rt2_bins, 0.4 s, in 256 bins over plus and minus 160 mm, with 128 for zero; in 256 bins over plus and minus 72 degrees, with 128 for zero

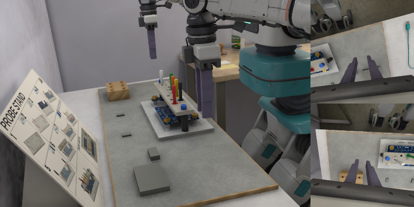R 436 -280 185, 0 1 -100, 0 100 1, 25. L 374 327 165, 0 0 -100, 0 100 0, 34. Base. Camera 550 1031 461, -7 -93 -35, -99 11 -9

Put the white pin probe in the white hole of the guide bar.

0 128 121 114 128 128 128 205 128 128 128 128 128 128 187 128 128 128
